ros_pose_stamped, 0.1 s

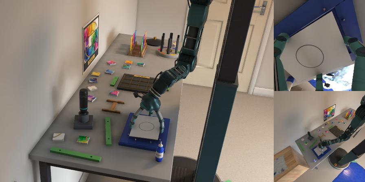R 218 354 48, 0 0 -100, -84 -55 0, 138, tips 0 -86 151, 60 35 154, -66 38 152. Base. Camera 35 1629 916, 17 -86 -48, -97 -23 8
pose: {position: {x: 0.2177, y: 0.3538, z: 0.0477}, orientation: {x: 0.879, y: -0.477, z: 0.001, w: 0.000}}
gripper: {position: 0.1380}
thumb: {thumb_x: 0.0000, thumb_y: -0.0864, thumb_z: 0.1511}
index: {index_x: 0.0605, index_y: 0.0349, index_z: 0.1537}
middle: {middle_x: -0.0655, middle_y: 0.0378, middle_z: 0.1523}
base: {forward: 0.0000, left: 0.0000, turn_left: 0.000}

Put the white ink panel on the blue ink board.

pose: {position: {x: 0.2192, y: 0.3515, z: 0.0446}, orientation: {x: 0.879, y: -0.477, z: 0.000, w: 0.000}}
gripper: {position: 0.1231}
thumb: {thumb_x: -0.0030, thumb_y: -0.0705, thumb_z: 0.1553}
index: {index_x: 0.0575, index_y: 0.0249, index_z: 0.1547}
middle: {middle_x: -0.0467, middle_y: 0.0184, middle_z: 0.1552}
